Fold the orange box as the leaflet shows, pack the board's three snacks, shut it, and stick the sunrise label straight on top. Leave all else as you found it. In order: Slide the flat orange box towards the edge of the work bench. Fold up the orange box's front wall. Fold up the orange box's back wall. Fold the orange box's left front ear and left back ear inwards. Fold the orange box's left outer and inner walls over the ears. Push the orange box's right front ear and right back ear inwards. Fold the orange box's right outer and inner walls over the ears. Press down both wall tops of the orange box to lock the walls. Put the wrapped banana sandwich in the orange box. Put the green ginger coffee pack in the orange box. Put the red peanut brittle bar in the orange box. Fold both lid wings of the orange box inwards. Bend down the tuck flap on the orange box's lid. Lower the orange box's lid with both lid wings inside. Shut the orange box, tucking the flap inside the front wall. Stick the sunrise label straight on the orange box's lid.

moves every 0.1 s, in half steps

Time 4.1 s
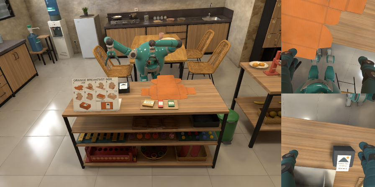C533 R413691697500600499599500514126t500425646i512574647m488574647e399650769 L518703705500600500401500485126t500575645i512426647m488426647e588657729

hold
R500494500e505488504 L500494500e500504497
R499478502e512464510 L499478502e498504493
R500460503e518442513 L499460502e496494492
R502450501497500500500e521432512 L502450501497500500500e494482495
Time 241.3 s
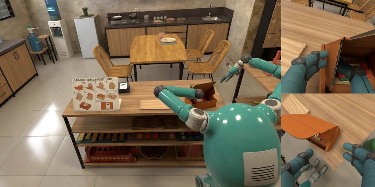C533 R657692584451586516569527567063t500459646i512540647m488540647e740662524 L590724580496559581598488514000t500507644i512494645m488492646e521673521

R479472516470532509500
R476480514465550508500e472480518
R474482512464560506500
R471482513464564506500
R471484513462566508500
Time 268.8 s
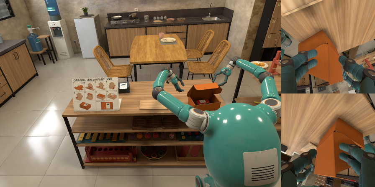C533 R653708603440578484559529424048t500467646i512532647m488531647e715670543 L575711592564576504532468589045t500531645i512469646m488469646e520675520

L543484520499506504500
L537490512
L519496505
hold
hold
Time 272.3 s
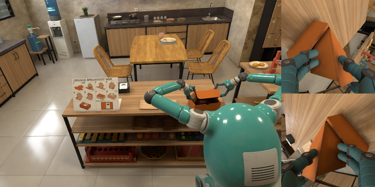C533 R647720579435571526555568452043t500469646i512528647m488529647e746668519 L595719574557571542541431560041t500530646i512471647m488472647e503673504

Rt500502500 L501504496
hold
Rt500502499
R498502499t500502499 L500500500500500500500m500500501
R501506496506500499500t500503499 L498506496507500501500
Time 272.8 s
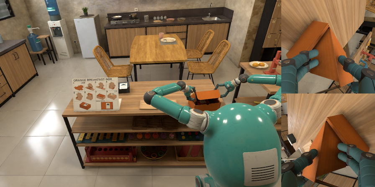C533 R647720579434570528555570454042t500469645i512528647m488529647e746668519 L595720574557570544542430558042t500530646i512471647m488471646e503673504

R500510490512500502500t500502500i500499500 L500510490512500502500t500498500i500501500m500500501
R502512488514500502500t500505499i500496499m500496499 L500512487513500503500t500499500m500501500
R502510488512500502500t500508498i500493498m500493498 L500510487513500500500e492498488
R501508493507500501500t500510498i500493498m500492498 Lt500499500
Rt500508498i500496499m500494499 L498500499503498500500m500502500
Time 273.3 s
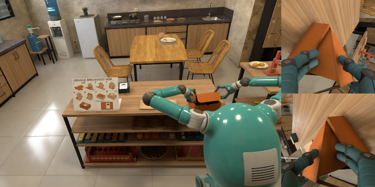C533 R647722577433566535554575461035t500472645i512522645m488525646e748668516 L595722571556566550542425551041t500530646i512472647m488471647e501674501

Rt500506499i500499500 L500500500
Rt500503500i500501501m500499500 L500500500500500500500
Rt500502500i500502501
Rt500501500i500502501m500500501 L502500501
R500502500t500501500i500502501m500501501 Lm500503499
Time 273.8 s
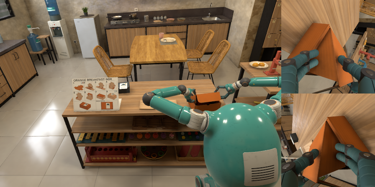C533 R647722577433566535554575461036t500472645i512523646m488525646e748668516 L595722571556566551542425551040t500529646i512472647m488471647e501674501

R502500501497502500500t500501500i500501500m500501500
R512492502488506498500t500501500i500499500m500500499
R522484502481512495500t500499500i500500499
R520480501478516495500t500498500i500502500m500501500
R517480498475516495500t500497500i500505500m500503500e494480501
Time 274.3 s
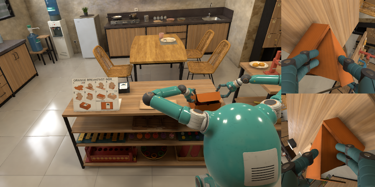C533 R651719577439573531551567446038t500470645i512524646m488526646e748666515 L595722571556566551542425551040t500530646i512472647m488473646e501674501

R512482495471518494500t500489500i500514501m500512501
R506482492471520494500t500496500i500508501m500506501 Lt500499499
R503484490471520494500t500490500i500513500m500512500
R505484488470518493500t500497500i500505500m500504500
R505484488470518493500t500490500i500511500m500511500 Lt500498500
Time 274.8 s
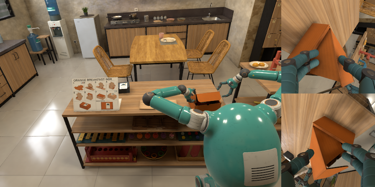C533 R654715574448583519543545422060t500461645i512538647m488538647e745663518 L595722571556566551542425551041t500530645i512472647m488473646e501674501

R503484490470520493500t500497500i500504500m500504500 Lm500500501
R500484490470520493500t500490500i500510500m500510500 Lt500497500
R495486491470520493500t500496500i500504500m500504500
R482490490465524492500t500492500i500509500m500508500
R465496492464524491500t500496500i500504500m500504500 Lt500497499
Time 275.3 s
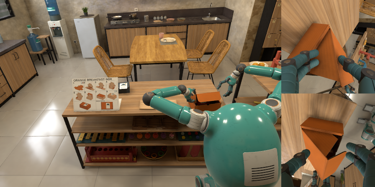C533 R652712571457590502526515405080t500451646i512548647m488548647e739660524 L595722571556566551542425551040t500530646i512472647m488472647e501674501

R451500493462524492500t500494500i500506500m500507500
R443504494465524492500m500504500e436492549
R441506496477516494500e444494539
R441508496488508498500t500499500i500501500e454498530
R444512495
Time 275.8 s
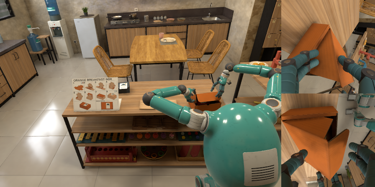C533 R636713569461591487512491401089t500447646i512552647m488552647e725659535 L595722571556566551542425551040t500530645i512472647m488472647e501674501

R449510496500500500500
R470506499 Lt500497500m500500499
hold
R500500500
hold
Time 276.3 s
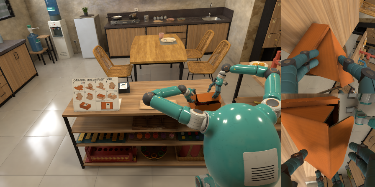C533 R631714568461591488512492401089t500447646i512552647m488552647e720660538 L595722571556566551542425551040t500529646i512472647m488472646e501674501

R500502503t500501500 Lt500497499
R501512511497500500500t500507500i500496500m500496500
R500518518496500499500t500505500i500497500
R500518516500500500500i500496500m500496500 Lm500501500
R501514511507500501500t500501500i500501500m500496500 L497498500t500499499i500498500m500499500
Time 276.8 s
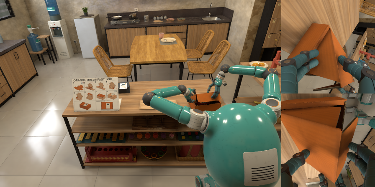C533 R631718572460591487512491401081t500451646i512551647m488549647e718662540 L595722571556566550542425551040t500529645i512472647m488471646e501674501

R501510506510500500500t500501500m500496500 L484488500494498498500t500499500
R500508503510500500500t500502500m500495500 L473480498487496494500m500498500
R502506501507500501500t500502500 L472480500475494487500t500501500
R502506501507502501500t500503500m500501500 L476484501463492479500t500503500i500499500
R500508503510502500500m500501500 L477488502459490477500i500499500
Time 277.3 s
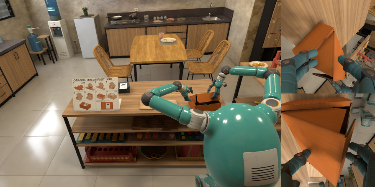C533 R631719572460591495511499401078t500454646i512552647m488546647e720662539 L589718571561569539530434569043t500530645i512470647m488470646e499672498

R499510504514500502500t500507500 L477490502457490477500
R499510504516500503500t500501500i500497500m500496500 L479488501457490477500
R500510503514500502500t500501500i500495500m500494500 L482488500463490479500
R500506500510500500500t500502500i500493500m500492500 L490494500477494486500
Rt500503500i500494500m500493500
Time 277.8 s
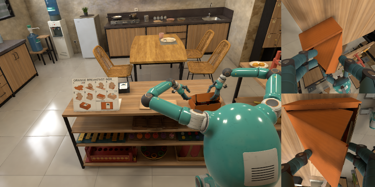C533 R631721573459591505512511401072t500457646i512548647m488543647e723661537 L585715570571567523515454588045t500531645i512470647m488470646e499674498

Rt500505500i500495500m500494500
Rt500505499m500494500
Rt500506499i500497500
Rt500506499i500497500m500494500
R500502500i500496500
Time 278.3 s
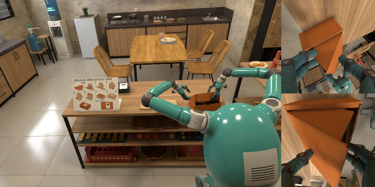C533 R631721573459591505512511401066t500459645i512544647m488540647e723661537 L585716570571567523515454588045t500531645i512470647m488470646e499674498

Rt500506500m500494500
R500502500t500506500
hold
hold
Rm500495499
R500504497
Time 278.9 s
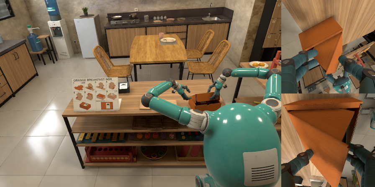C533 R631721573459591506512511401064t500460645i512542647m488539647e723661537 L585716570571567523515454588045t500531645i512470647m488470646e499674498

R499506494497500500500
R501510493t500503500m500498500
R500516490503500500500t500501500i500501500m500500501
R502520488506500499500t500500499i500499500m500501500
R502522486506500499500t500501500
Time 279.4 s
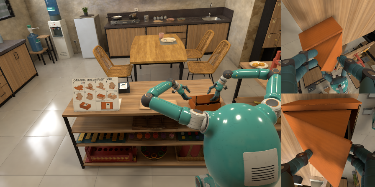C533 R631723572458590508511514402066t500458645i512543647m488540647e724662536 L585715570571567523515454588045t500531645i512470647m488470646e499674498

R502522488504500501500i500499500
hold
R501508498498500499500t500507500i500496500m500495500
hold
hold
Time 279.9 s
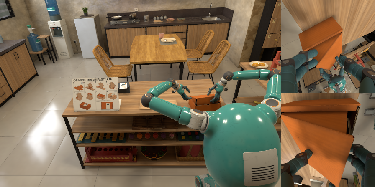C533 R631725570458590511511517402066t500458645i512542647m488539647e725662536 L585716570571567523515454588045t500531645i512470647m488470646e499674498

Rt500507500
hold
hold
R500508500491500498500
R500508500484500497500
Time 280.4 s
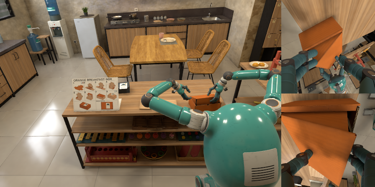C533 R631726570458591508512514402064t500459645i512541647m488539647e725662536 L585715570571567523515454588045t500531645i512470647m488470646e499674498

R500508500481500497500
R500508500481500497500t500504500i500499500m500497499
R501510498486500498500t500503500m500498499
hold
R500510500
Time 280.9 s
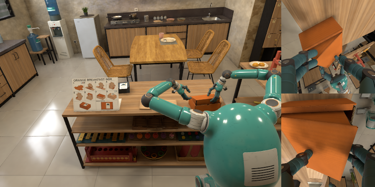C533 R631726570459591500512506401066t500458645i512542647m488541647e723663538 L585715570571567523515454588045t500531645i512470647m488470646e499674498

Rt500506500i500497499m500495499
Rt500507500i500496500m500494500
R501510496t500504500i500497500m500496500e494496501
R501510493t500499501i500501500m500501500
R502510488t500494501i500506500m500506500
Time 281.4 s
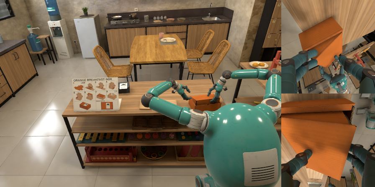C533 R631726569459591500512506401069t500456645i512542647m488542647e723662537 L585716570571567523515454588045t500531645i512470647m488470646e499674498

R502510488493500499500t500496501i500504500m500504500
R500510487488500498500t500492500i500509500m500509500
R500510487487500497500t500492500i500506500
R500508490490498500500m500505500
Rt500496500
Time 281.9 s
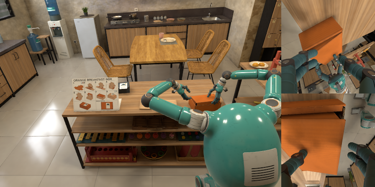C533 R631727566459591494512499401088t500446646i512551647m488551647e723663538 L585715570571567523515454588045t500531645i512470647m488470646e499674498

R500506500
Rt500499500
R499506502496500499500t500500499
R500510500488500498500t500501500
R500516500481500497500
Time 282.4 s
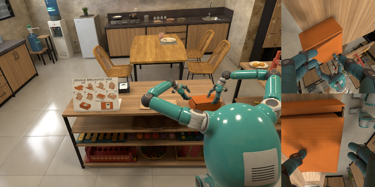C533 R631728566460591492512496401089t500445645i512551647m488551647e722664538 L585715570571567523515454588045t500531645i512470647m488470646e499674498

R500518500484500497500t500502501
R500516500t500503501
R501514498t500503501
Rt500504500
hold
Rt500505501
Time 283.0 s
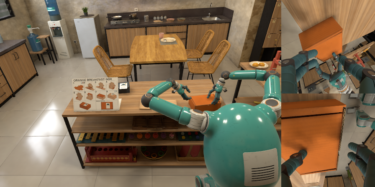C533 R631729567460591488512492401088t500446645i512551647m488551647e721665539 L585716570571567523515454588045t500531645i512470647m488470646e499674498

R501512498t500505501
R502510504
R501508511t500505501
R502508523
R503508534
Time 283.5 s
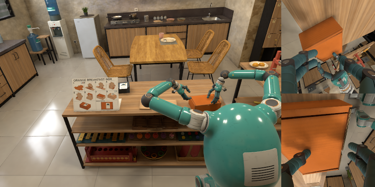C533 R631729569460591487512491401080t500454646i512551647m488551647e720666540 L585715570571567523515454588045t500531645i512470647m488470646e499674498

R504510542t500497500
R504510545t500493500
R504510545t500490500
R504506542t500488500
R503484528t500486500
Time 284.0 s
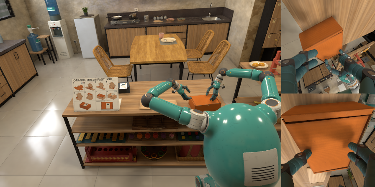C533 R632728580461591486512490401081t500453646i512551647m488551647e715668542 L585715570571567523515454588045t500531645i512470647m488470646e499674498

R501462514t500486500
R497464503t500495500
Rt500502500
Rt500504500
hold
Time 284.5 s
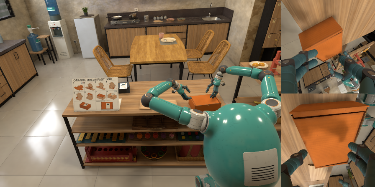C533 R632723581461591485512489401087t500446646i512551647m488551647e714666543 L585715570571567523515454588045t500531645i512470647m488470646e499674498

R500500497503500500500t500502500
R496496468518506497500
R491492435534510494500
R488492420540512492500e535446467
R487500422542514493500e520448473
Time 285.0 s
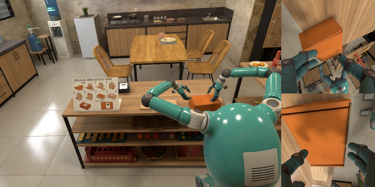C533 R630722570464593508506510401086t500448646i512551647m488551647e721658537 L585715570571567523515454588045t500531645i512470647m488470646e499674498

R482522446541512495500
R478546479536510494500
R476554504531510494500
R479548516525508498500
R487530528516504500500
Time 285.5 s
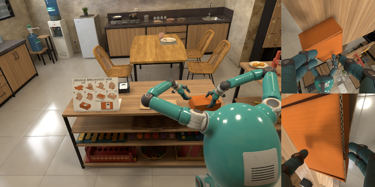C533 R624733566470586541497542409086t500448646i512551647m488551647e714658540 L585716570571567523515454588045t500531645i512470647m488470646e499674498

R494510539506502499500 L500500500
R497502547e492500504
R498502550e493496502
R498500550i500498500m500498500
R497500547
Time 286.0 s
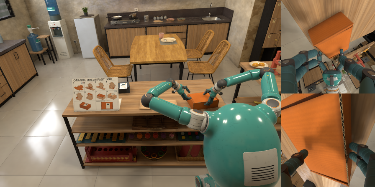C533 R624733578471586542497543410087t500448646i512552647m488553647e712659542 L585716570571567523515454588045t500531645i512470647m488470646e499674498

R498486522m500497500
R500470490m500497500
R503472481m500497500
Rm500499500
Ri500501500m500501500
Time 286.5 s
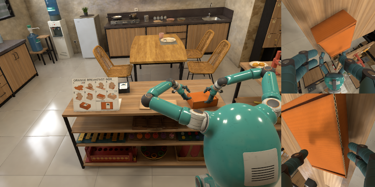C533 R624729578471586543497544410085t500448646i512551647m488550646e712657541 L585716570571567523515454588045t500531645i512470647m488470646e499674498

hold
R500496500t500502500i500498500m500497500 L497500500
R510462500497498500500t500511500i500489500m500488500 L471486494
R527420505492496501500t500512500i500488500e531460472 L438470490502502504500t500498500i500503500m500502500
R559412507476492501500t500510500i500488500m500488500 L423468483504512517500t500496500i500505500m500504500
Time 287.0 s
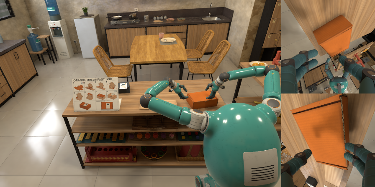C533 R628718578470588538499539408067t500457646i512542647m488541647e716653538 L576712569569569523517454587043t500531645i512471647m488470646e497673494

R587432507457486501500t500506500i500488500m500488500 L427478478509522530500i500505500
R606448510446482502500i500488500m500488500 L433486478511530543500t500496500i500505500m500504500
R606452510444480505500t500509500i500488500m500488500 L434490476513534550500t500496500i500505500m500504500
R570466503461484504500t500512500i500495500m500495500 L435494475513536553500t500496500m500504500
R524486499t500512500i500494500m500495500 L434496474513538553500t500498500i500502500m500501500e504470493
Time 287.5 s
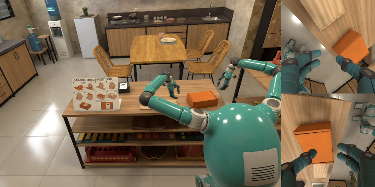C533 R651706580466594497511501401044t500467646i512528647m488527647e728654531 L558709563544589516556460572032t500525645i512477647m488476646e496666490

R501500498t500505499i500494499m500495499 L434494474513538553500t500491498i500507498m500507499e500474487
Rt500502500i500498500m500498500 L436494473513536553500t500499500i500501500m500501500
R500502500500500500500t500507498i500495499m500495499 L458496481509524536500t500493498i500506498m500506499
Rt500517495i500489497m500490497 Lt500503501i500497501m500499501
Rt500501500i500499500m500499500
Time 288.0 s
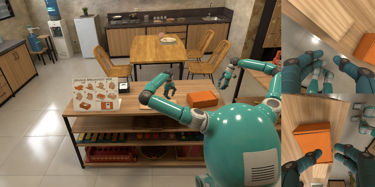C533 R651706580466594496512500401020t500482643i512519645m488519645e727654532 L545708557514598517583479552023t500520644i512481646m488480646e495662487

Ri500503501m500503501
Rt500492503
L500500500 B501501500
B502503500
B503506501
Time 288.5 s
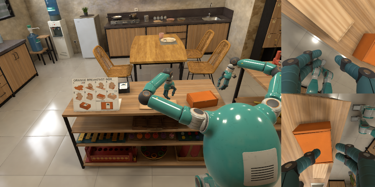C533 R650706580466594496512500401032t500475646i512524647m488523646e727654532 L544708558514598517583479552027t500523645i512478647m488478647e495662487

B504509501
B505512502
B506515502
B508517502
B509520502
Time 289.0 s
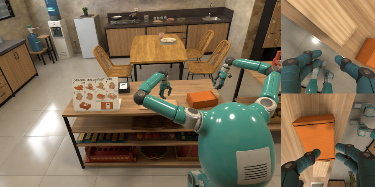C533 R641706583466594495513500401032t500475646i512524647m488523646e719654535 L535708560514598517583479552027t500523645i512478647m488478647e487662488

B510522503
B511524503
B513526503
B514529504
R499500502 B514531504
